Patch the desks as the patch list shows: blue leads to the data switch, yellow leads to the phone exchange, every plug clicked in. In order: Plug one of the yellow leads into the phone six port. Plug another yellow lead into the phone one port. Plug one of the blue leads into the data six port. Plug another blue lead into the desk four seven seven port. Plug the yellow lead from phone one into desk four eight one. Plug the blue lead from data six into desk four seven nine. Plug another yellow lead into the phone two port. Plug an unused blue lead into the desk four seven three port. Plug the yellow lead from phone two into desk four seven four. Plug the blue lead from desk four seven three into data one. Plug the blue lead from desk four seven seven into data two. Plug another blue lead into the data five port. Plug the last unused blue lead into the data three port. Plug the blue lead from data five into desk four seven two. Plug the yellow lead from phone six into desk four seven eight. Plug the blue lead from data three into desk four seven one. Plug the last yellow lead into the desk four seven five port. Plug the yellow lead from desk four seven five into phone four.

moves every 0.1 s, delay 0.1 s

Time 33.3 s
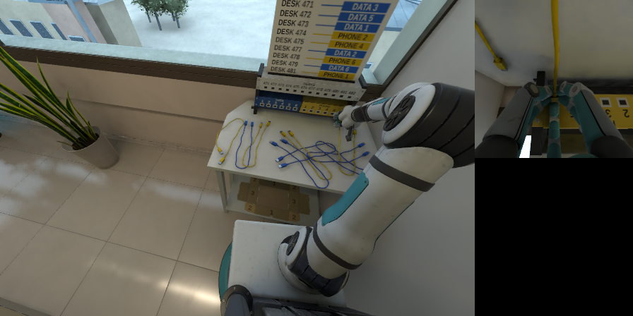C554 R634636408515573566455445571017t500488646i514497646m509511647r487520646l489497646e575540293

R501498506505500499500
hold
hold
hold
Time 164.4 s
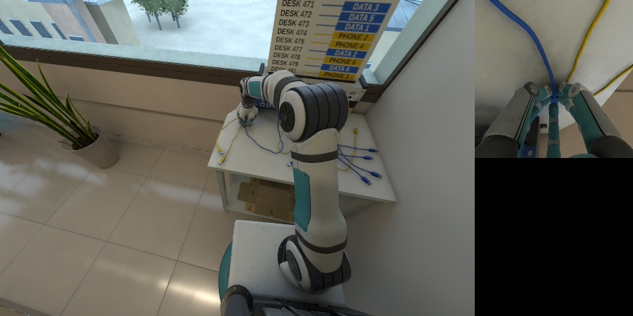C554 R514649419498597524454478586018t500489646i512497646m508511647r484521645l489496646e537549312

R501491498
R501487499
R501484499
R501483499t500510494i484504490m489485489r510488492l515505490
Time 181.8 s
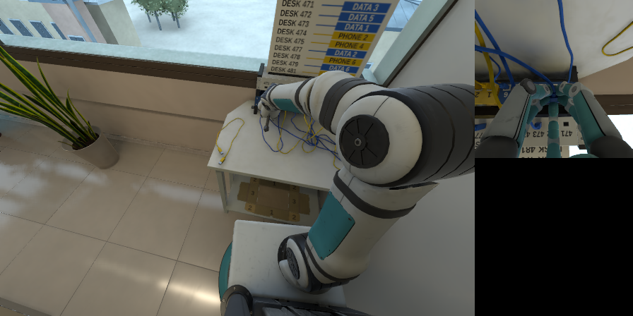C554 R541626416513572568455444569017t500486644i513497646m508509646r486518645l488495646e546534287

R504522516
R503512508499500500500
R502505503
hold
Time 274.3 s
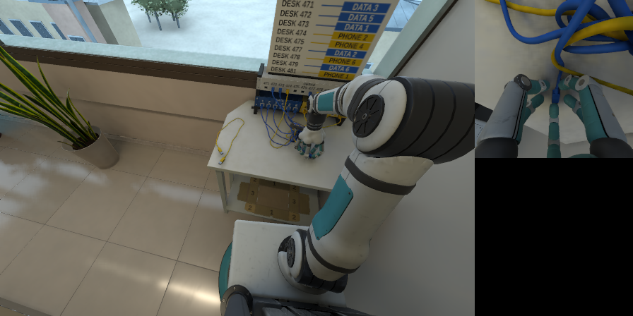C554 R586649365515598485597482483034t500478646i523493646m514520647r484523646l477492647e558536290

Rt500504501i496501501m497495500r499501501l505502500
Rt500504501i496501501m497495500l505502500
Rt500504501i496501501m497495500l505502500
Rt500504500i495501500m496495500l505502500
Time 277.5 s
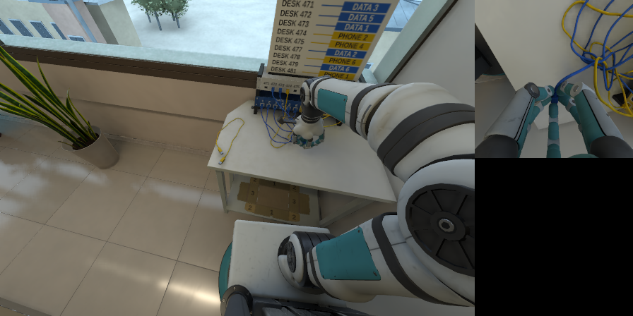C554 R566619359523596517589472537018t500489646i514498646m509511647r484521645l490497647e551529252

R460479523507463494500
R460483528505463493500
R462485530505464491500
R464486533505465490500
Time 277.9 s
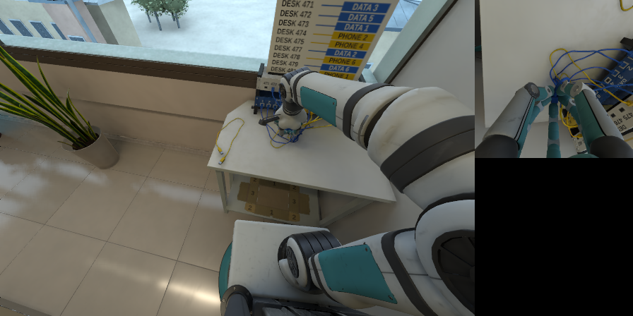C554 R551612369520592534559461571018t500489646i514498646m509511647r484521645l490497647e551529250

R467488536505467490500
R472492541504469489500
R477496545504472488500
R482499547504475488500
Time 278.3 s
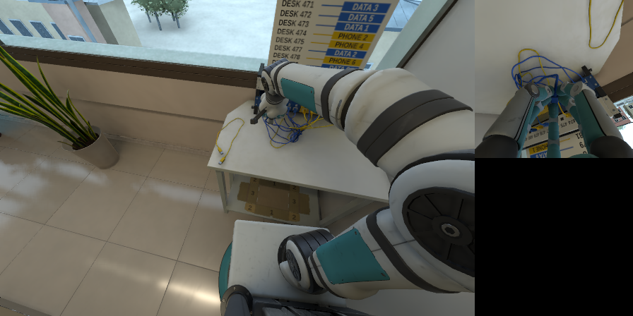C554 R537608386515586548512450586018t500489646i514498646m509511647r484521645l490497647e550529258

R486498548504477488500
R493493549505479489500
R499489548506482490500
R506498544505486490500
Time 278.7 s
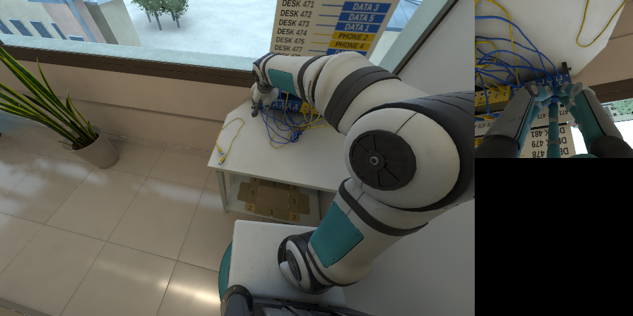C554 R531606408512581557475447581017t500489646i514500645m509511647r485520645l490496646e547530274

R509510538502490491500
R508514527501493494500
R506510515501496496500
R504504506
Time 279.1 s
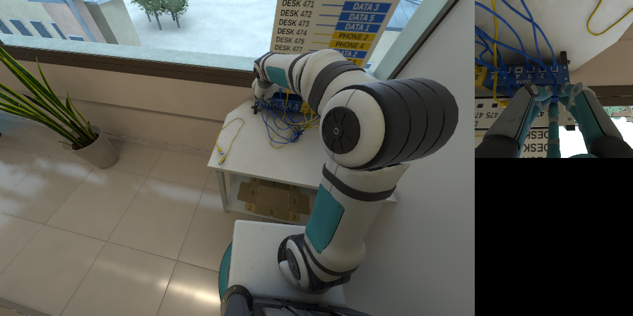C554 R534610422513578561458449575017t500489646i514500645m509511647r485520645l490496646e545534286

R502501501
R501501500500500500500
R501500499
hold
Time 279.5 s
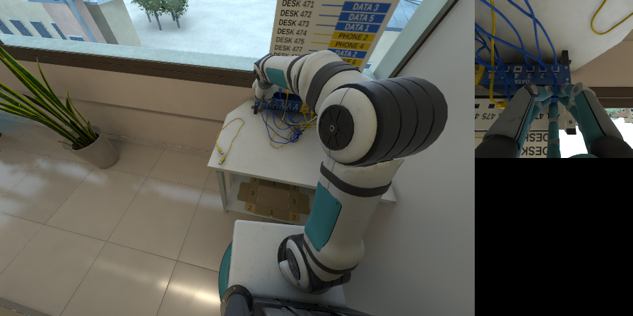C554 R534611424514578561456449574017t500489646i514500645m509511647r485520645l490496646e544535289

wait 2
R503498503502500500500
R506497507503500500500
R506497509
R504498508
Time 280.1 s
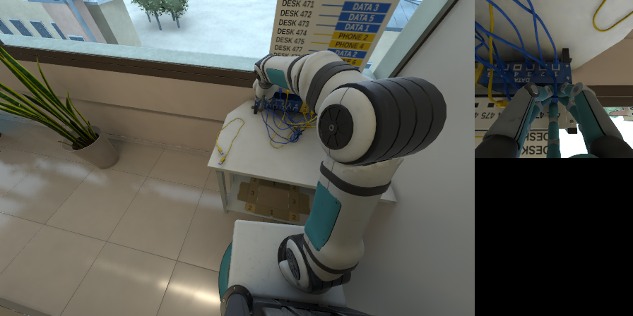C554 R536611426514576563456447573017t500489646i514500645m509511647r485520645l490496646e545536290

R503498508
R503499507501500500500
R502499506503500499500
R502499505505500499500
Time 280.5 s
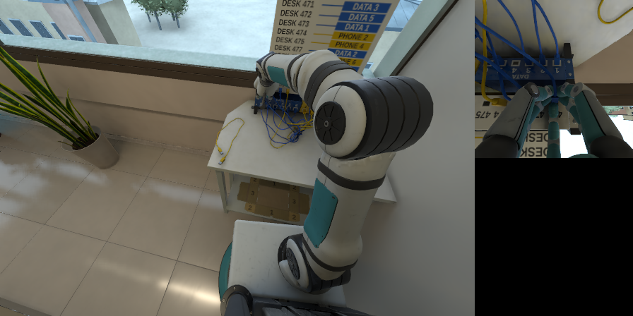C554 R537611429514576564456447573017t500489646i514500645m509510647r485519645l490496646e545536292

R502499506506500499500
R503498505506500499500
R502497504
hold
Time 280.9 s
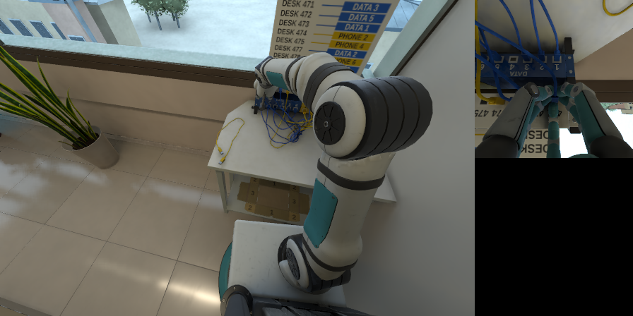C554 R537610431515571569455443569017t500489646i514500645m509510647r485519645l491496646e545536292

hold
hold
R502494502502500500500t500515491i481503488m485481485r511486491l519508486
R502491501503500500500t500513492i483502490m486483487r510488492l517507488
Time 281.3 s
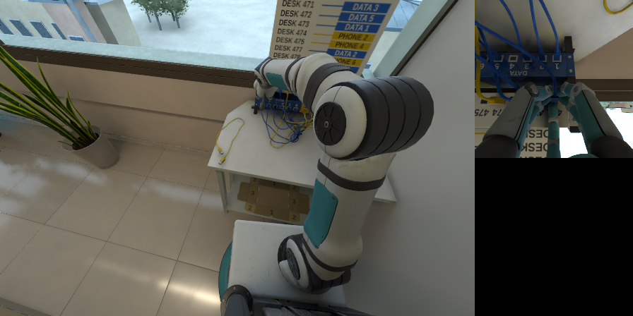C554 R537610431515571569455443569017t500488646i513499645m509510647r485519645l491495646e545536292

R501489500503499500500t500512493i484502491m487484488r509490493l516507489
R501491501i486501492m487485489r502498498l515506490
R502492504t500511494i486501493m488485489r500501501
R502493506t500510494i487501493m488486489r499502501l514505490
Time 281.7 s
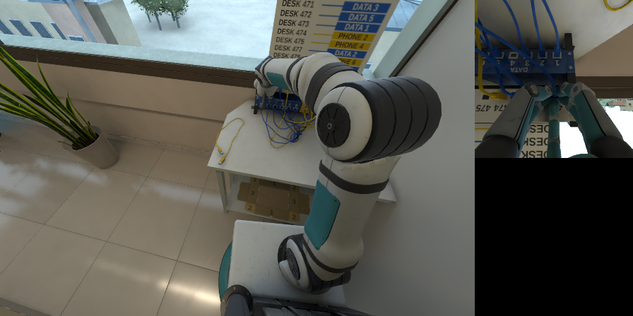C554 R537608430515569570455442567009t500489646i513499645m509511648r493510639l489496647e545536290

R503495509m488486490l514505491
R503496512t500510495i488501494r499501501
R503497513m489487490
R504495512l513506492
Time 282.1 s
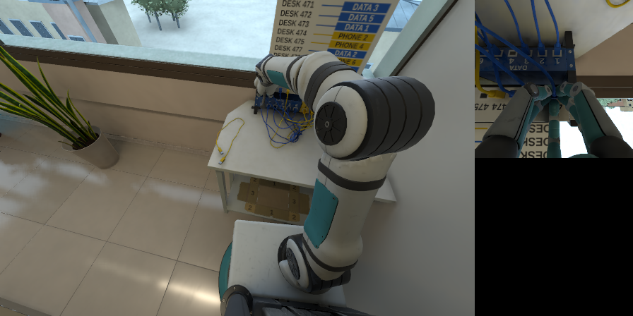C554 R537608432515570570455442568011t500488646i513498645m509510648r492512640l489495647e545536292

hold
R504496511503500500500t500510495i490502495m490490492r498502501l511506493
Rt500507496i493501497m492493494r496505502l508505495
hold
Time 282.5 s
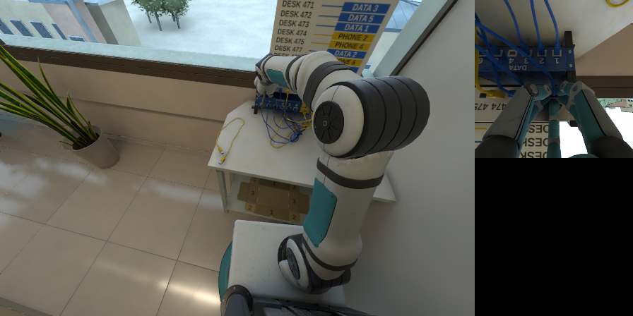C554 R537608433516570570455442568012t500487647i514497645m510509647r491512641l489494647e545537294

R504497510t500507497i493501497m492493495r498503502l507505496
R501499505t500504498i496500498m494497496r498503503l503504497
R499502499t500498499i502498500m499503498r498503504l496501499
R499502498t500493500i506497501m502508499r498502504l491500500
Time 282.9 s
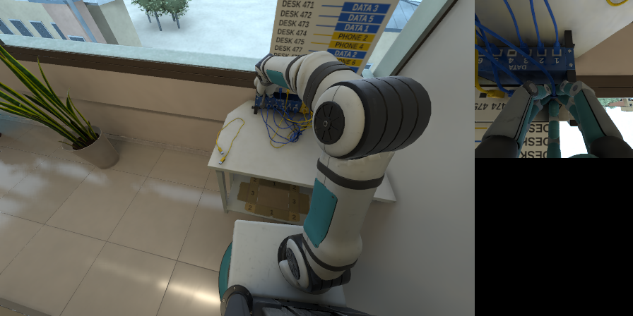C554 R537608433516570570455442568015t500486647i514496646m510509647r489515643l489494647e545536293

R499500497t500492501i507497502m503508500l491499500
R499494491t500494501r499502502l492498501
R497488482500498499500t500498500m502502501r500501501l494498501
R494481468499493495500i501500500m501500500l497499500
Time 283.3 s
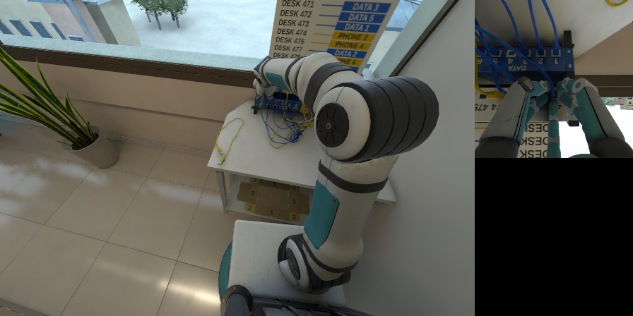C554 R536608430516568571455441567026t500478647i520494647m512517647r487517647l480494646e545535289

R491478457496487490500t500499500i501499500m501501500r500501500l499500500
R487483451491479484500t500496500i504498500m503504500r497504500l497499500
R482493451487473479500t500495500i505498500
R478505458484469478500l497499500
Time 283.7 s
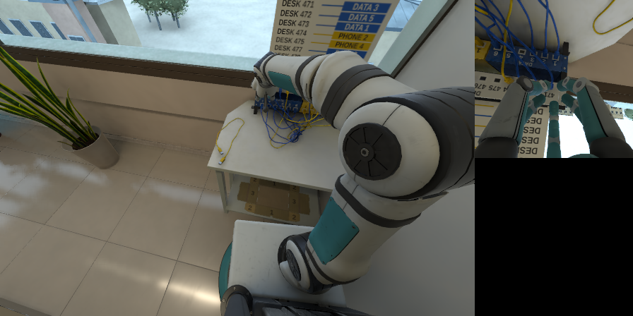C554 R532600414512571570435453560030t500477647i522493647m514519647r487519647l477493647e547531275

R476514465483468479500
R476518470483466480500
R476518472484465482500
R477517474485465484500
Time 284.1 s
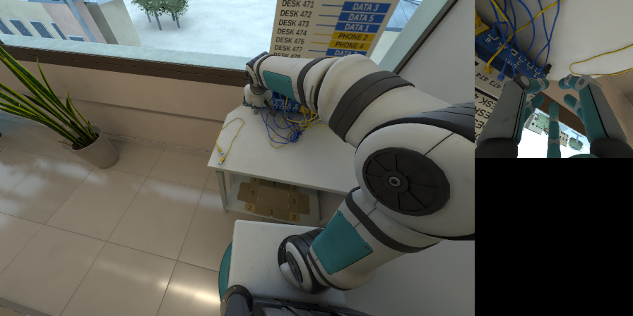C554 R520606397506584554402494521037t500473647i526491647m516521647r484522647l474492647e547530269

R477517474485464486500
R478517475485463488500
R478517475485462489500
R478517475486461491500
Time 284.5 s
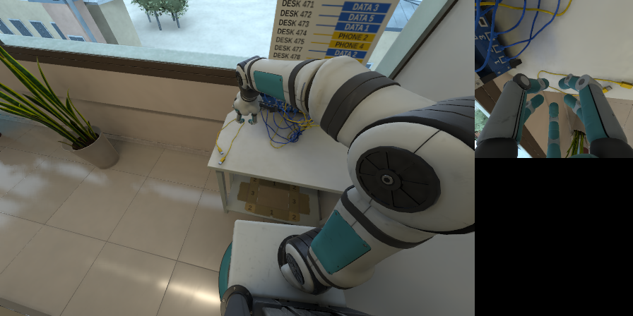C554 R510614385500593536406513467037t500473647i526491647m516521647r484522647l474492647e545530271

R478517475486460494500
R478517475487460496500
R477517474487460498500
R476519472487460500500
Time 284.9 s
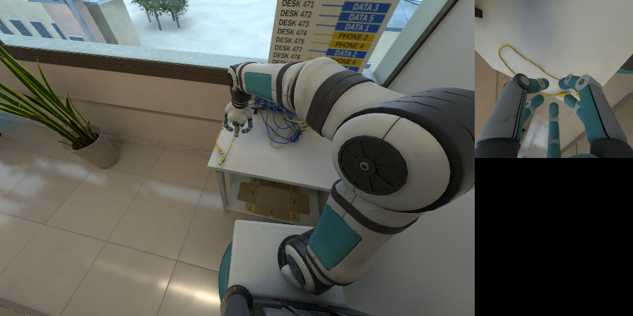C554 R499622374494599514442508419037t500473647i526491647m516521647r484522647l474492647e542531276

R476520473487461502500
R477521474488464503500
R480522477489469504500
R487519484491478504500
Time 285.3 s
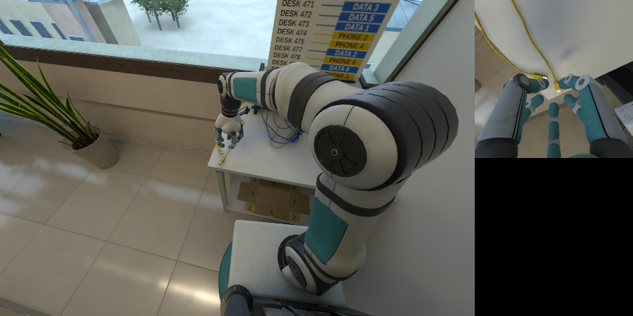C554 R489631362490599491494490401037t500473647i526491647m516521647r484522647l474492647e537534283

R493515492493487502500
R498508496496494501500
R500503498499498501500
hold
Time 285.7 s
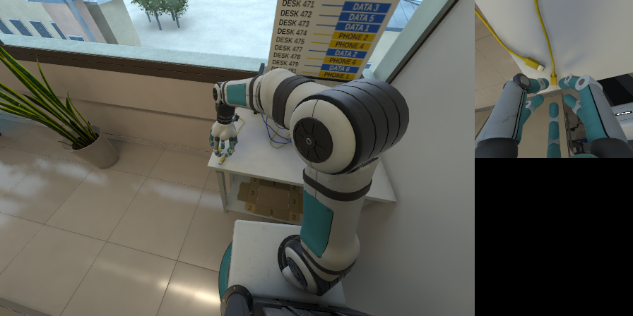C554 R486637359490598481512482402037t500473647i526491647m516521647r484522647l474492647e535536287

R501499499500500500500
hold
hold
hold
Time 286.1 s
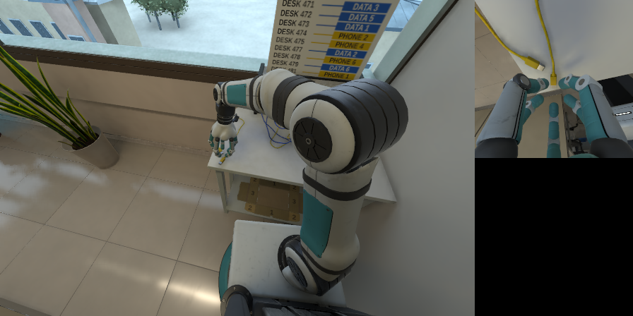C554 R486637359490597480512482402037t500473647i526491647m516521647r484522647l474492647e535536287

R501509498500503500500t500502499i497501499m498498499r502497499l502500499
R501519496500506500500t500505498i493503497m495494497r505493497l507502497
R500523495500506500500t500501499i498501499m499498499r501498499l501500499
R500520496501505500500t500503499i496501498m497496498r503496498l504501498
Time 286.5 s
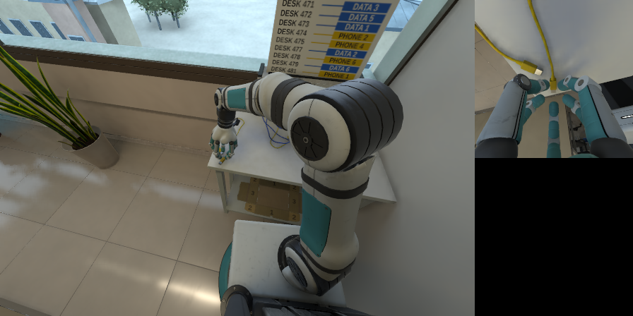C554 R486643358489597481507481402029t500476646i522493645m513518645r487518646l478493645e535536288

R501516497501503500500t500499501i502499501m502502501r498503501l498499501
R501512499
R501508499l498499502
R501505499l499500501
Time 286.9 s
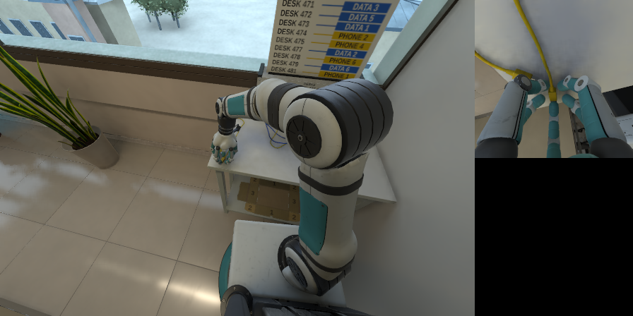C554 R486649358488598482503482402032t500476646i523493646m514519646r486520646l477492646e534537290

Rt500501501i498501501m498498501l501501501
R501504498499500500500t500503501i497501500m498497500l504502500
Ri497501500m497496500l505502500
Rt500503501i496501501m497496500l505501500
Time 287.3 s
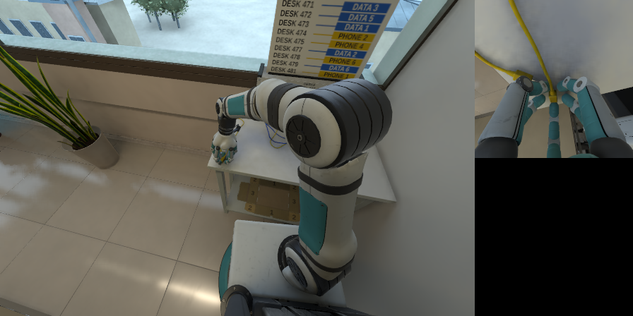C554 R485649358488598482503482402029t500480646i520494646m513518647r485521646l478493647e533537291

R501504498t500498501m497496500r499500500l505501500
Ri496501501m497496500l505501500
Ri495501500m497496500l505502500
Ri495501500m497496500r499501501l505502500
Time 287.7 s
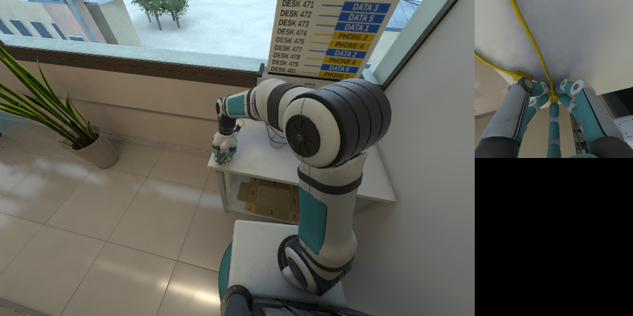C554 R485650358488598482503482402024t500481645i515495647m509513647r485521646l485495647e533537291

Ri501500500m497495500l506502500
Rm496495500l501500499
Rt500502499i494502497m496495496r502496498l507502495
Rt500508496i485505492m491488490r508488494l515505490
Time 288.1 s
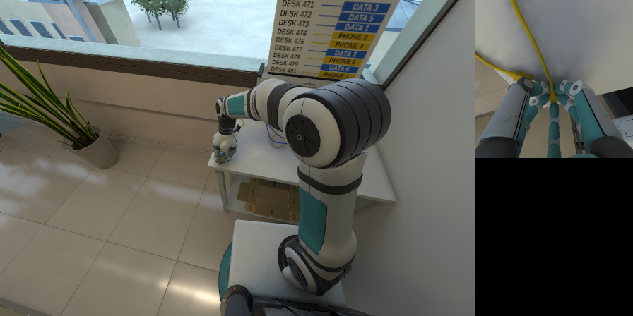C554 R485650358488598482503482402023t500481645i515495646m508510648r485522646l486495648e533537291

Rt500513493i478507486m487482484r513482489l523508485
Rt500513493i477507485m486482484r513482489l523509484
hold
R501501499r511485492l522509485
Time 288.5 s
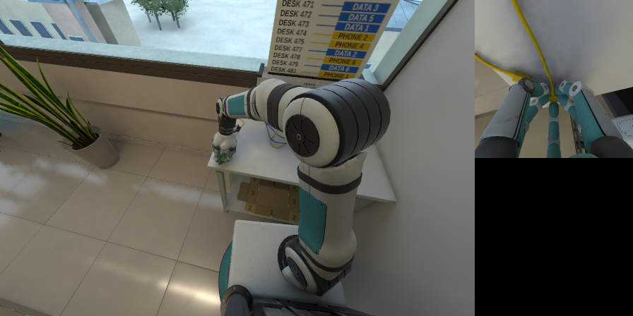C554 R485650358487597481503481402017t500483644i514496646m507509646r487518643l488495646e533537291

R501498499
R500495499i478507486
R500491499
R501487499
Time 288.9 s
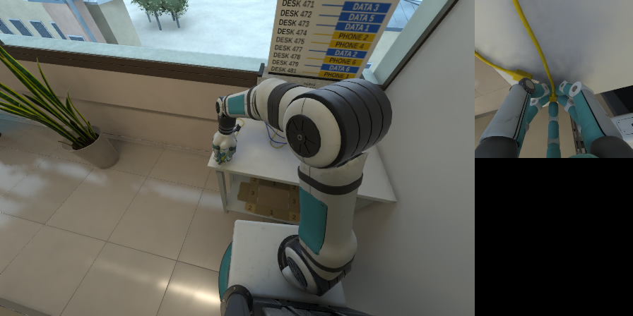C554 R486649357488597481503481402017t500484644i513497646m507509646r486517645l487495647e534537290

R501485499
R501483499
R501486499
R501493499
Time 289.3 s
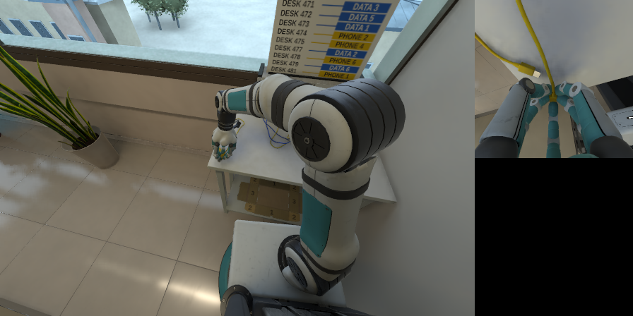C554 R486642357488598482503482402017t500484644i513497646m507509646r486517645l487495647e535536287

hold
hold
hold
R506494501501503501500
R512487505503506501500
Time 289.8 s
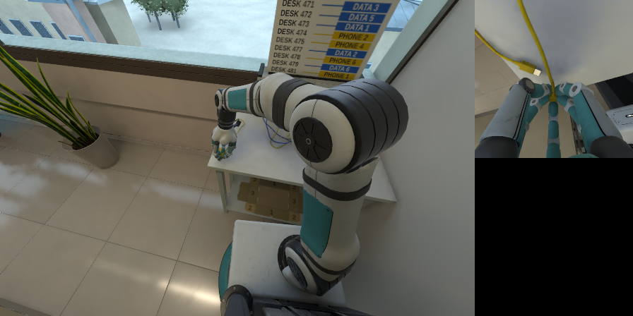C554 R486642358488598482503482402017t500484644i513497646m507509646r486517645l487495647e536535287

R522478509506514500500
R529471513509523499500
R534466515511530500500
R536465517511534501500
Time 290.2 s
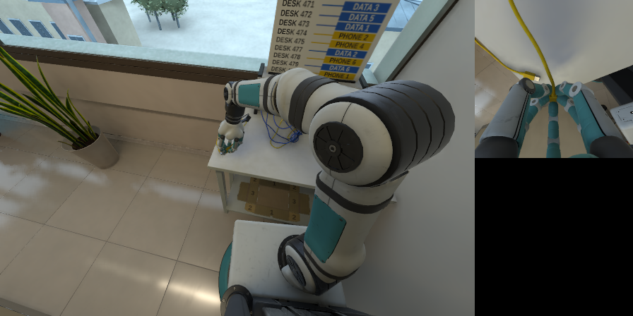C554 R494634362485599492483490402017t500484644i513497646m506509646r486517645l487495647e541532280

R538467518511537502500
R539470518511539503500
R539474518510540504500
R539477519510539506500
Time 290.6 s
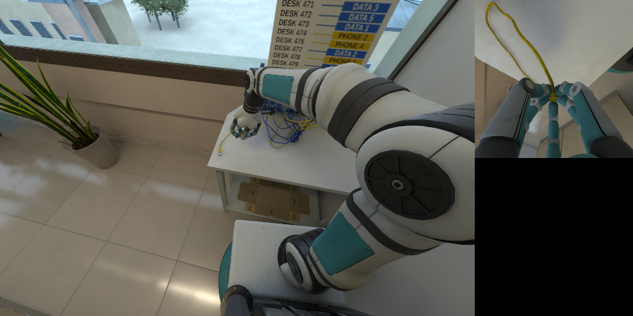C554 R512618372485597520429504430017t500484644i513497646m506509646r486517645l487495647e549529264

R539480520510539507500
R539481519509539509500
R539481519510538510500
R541482521510538511500
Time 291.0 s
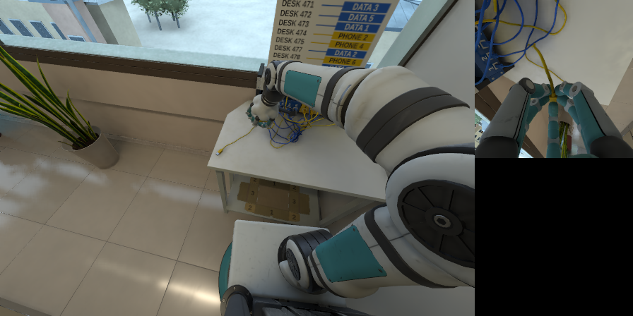C554 R526611380490592538403501474017t500484644i513497646m506509646r486517645l487495647e550529259

R541484523510538513500
R542487526510537514500
R543491528510536514500
R543496530510535515500
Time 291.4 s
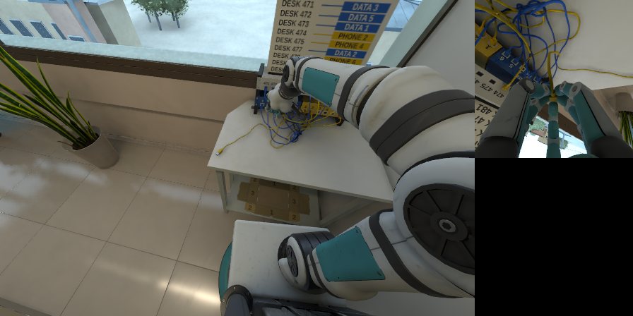C554 R546603392501583555408479534017t500484644i513497646m506510646r486517645l487495647e551529259

R542500532510532515500
R540503534509529514500
R532511535507524513500
R523518533505519511500
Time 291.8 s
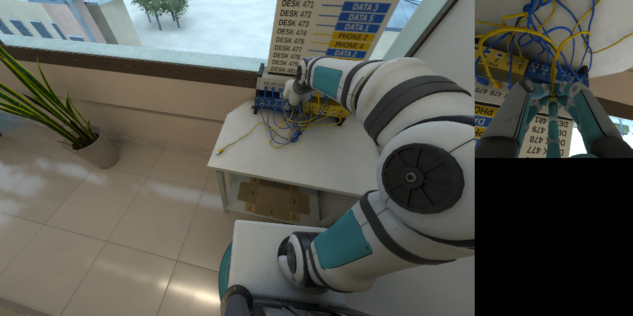C554 R562603405510577563435457563017t500484644i513497646m506510646r486517645l487495647e551529267

R514517525503513507500
R506512515501507504500
R502505507501503502500
R501502502
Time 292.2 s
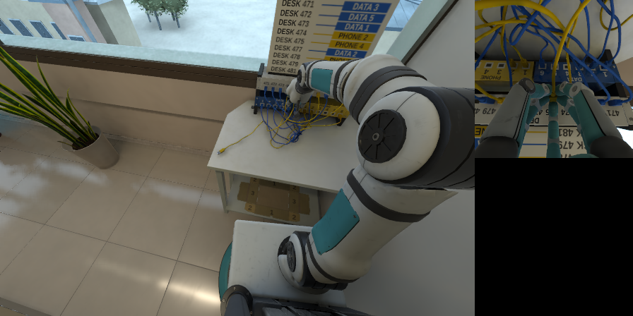C554 R569610416514576564455448572017t500485644i513497646m506510646r486517645l487495647e552532279

hold
hold
hold
hold
